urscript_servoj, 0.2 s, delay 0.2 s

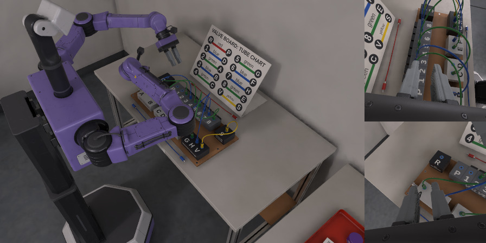R joints 94 18 92 118 36 77 38, 422 137 1058, 47 53 -70, 75 -66 1, 23. L joints 100 45 82 82 113 75 -79, 590 113 1062, 5 -70 -72, -100 -7 0, 23. Torso joints 755. Base. Camera -35 -938 2045, 34 56 -76, 84 -54 -2
servoj([1.6487, 0.3166, 1.6126, 2.0604, 0.6287, 1.3359, 0.6592]) # right
rq_move(191) # right
servoj([1.7464, 0.7910, 1.4338, 1.4304, 1.9672, 1.3020, -1.3842]) # left
rq_move(191) # left
set_torso([0.755])
set_base([0.000, 0.000, 0.0000])

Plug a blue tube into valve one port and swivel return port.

servoj([1.7790, 0.5280, 1.6838, 2.0295, 1.1840, 1.5030, 0.0351]) # right
servoj([2.0059, 0.8114, 1.3027, 1.6393, 1.7339, 1.5044, -1.1919]) # left
set_base([0.000, 0.000, 0.0001])
